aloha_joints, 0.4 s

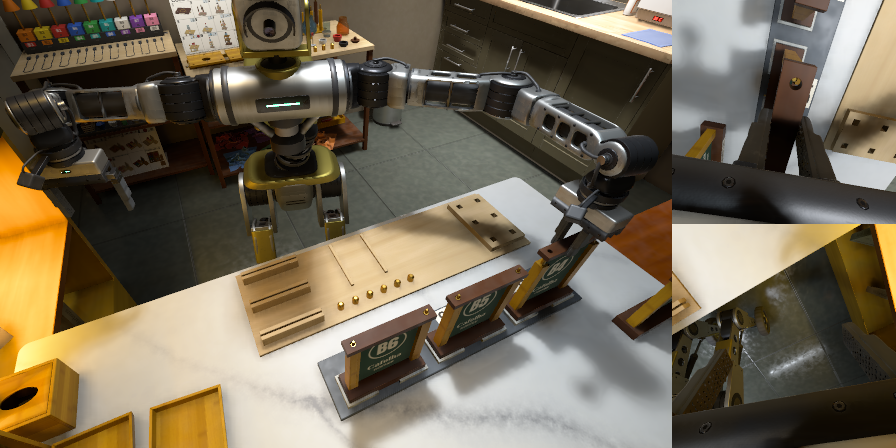R joints 108 103 -85 130 -78 110 -150, 249 -400 1032, 0 0 -100, 0 -100 0, 110. L joints 94 67 -87 65 -91 96 -77, 469 522 983, 0 0 -100, -97 -26 0, 25. Torso joints 399. Base. Camera 854 4 1512, -70 10 -71, 16 99 -1
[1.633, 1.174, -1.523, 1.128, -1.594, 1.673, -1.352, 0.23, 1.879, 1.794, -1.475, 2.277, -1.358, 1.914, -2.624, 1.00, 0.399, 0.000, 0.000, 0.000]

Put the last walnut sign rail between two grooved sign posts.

[1.615, 1.172, -1.526, 1.125, -1.592, 1.653, -1.362, 0.00, 1.879, 1.794, -1.475, 2.277, -1.358, 1.914, -2.624, 1.00, 0.399, 0.000, 0.000, 0.000]
